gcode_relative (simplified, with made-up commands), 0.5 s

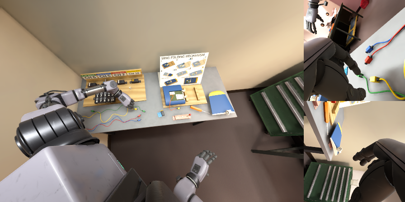R 343 -266 205, 60 -62 -51, 78 60 17, 96, tips 15 -12 123, 26 105 124, 5 106 125, -16 106 122, -40 102 103. L 272 356 71, 37 -27 -89, 19 96 -21, 14, tips 15 -26 125, 22 -66 126, 5 -44 74, -11 -40 66, -27 -37 60. Base. Head 46 69. Camera 199 40 873, 25 26 -93, 72 -70 0

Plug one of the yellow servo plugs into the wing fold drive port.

T2 G91 G1 X-18.8 Y9.9 Z-5.3 A3.1 B-11.2 C-22.4 S13.8
